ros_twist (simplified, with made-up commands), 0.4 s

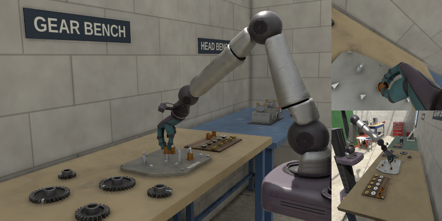R 584 17 920, 2 1 -100, 97 -23 2, 13, tips 14 31 124, 24 58 126, 6 60 125, -11 43 56, -22 42 51. Base. Camera -200 1017 1241, 61 -78 -14, -79 -61 -3

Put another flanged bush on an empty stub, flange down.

twist: {linear: {x: 0.000, y: 0.001, z: -0.042}, angular: {x: 0.00, y: -0.01, z: 0.00}}
gripper: {position: 0.000}
thumb: {thumb_x: 0.000, thumb_y: 0.000, thumb_z: 0.000}
index: {index_x: 0.000, index_y: 0.000, index_z: 0.000}
middle: {middle_x: 0.000, middle_y: 0.000, middle_z: 0.000}
ring: {ring_x: 0.000, ring_y: 0.000, ring_z: 0.000}
little: {little_x: 0.000, little_y: 0.000, little_z: 0.000}
cmd_vel: {linear: {x: 0.000, y: 0.000}, angular: {z: 0.000}}
